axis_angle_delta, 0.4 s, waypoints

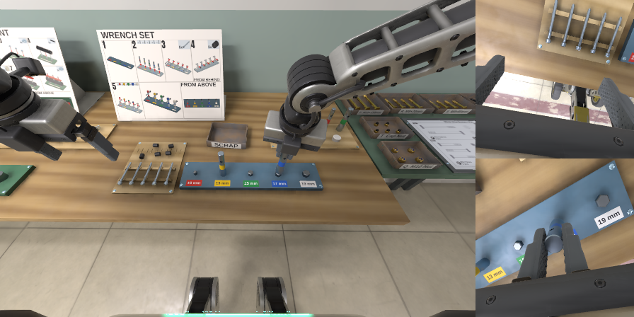R 406 -118 107, 25 -7 -97, -29 -96 0, 18. L 348 314 168, 17 0 -99, -1 -100 0, 110. Base. Head 0 50. Camera 117 0 429, 64 0 -77, 0 -100 0

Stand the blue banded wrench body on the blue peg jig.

right position: -0.1 0.0 -1.1; rotation: -0.14 0.80 -0.59 0.1; gripper: 0.0
left position: 0.0 0.0 0.0
base: 0.0 0.0 0.0
